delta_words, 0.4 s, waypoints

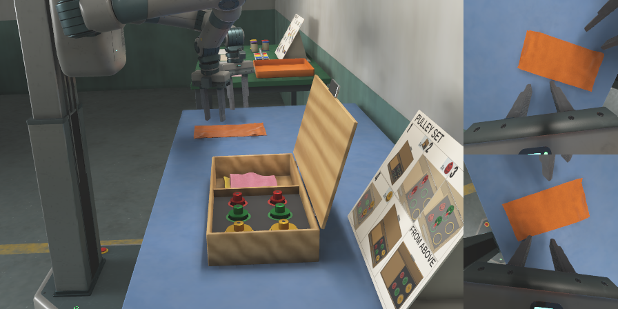R -79 497 1816, 5 99 10, 91 0 -42, 48. L 8 499 1980, 5 99 -11, -89 -1 -45, 48. Base. Camera 1379, -1 33 94, 100 4 0

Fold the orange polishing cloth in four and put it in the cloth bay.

R right 46 down 13 away 21 tipaway 1 ccw 26 tipright 1 L left 44 down 12 near 33 tipnear 1 cw 26 B500500500
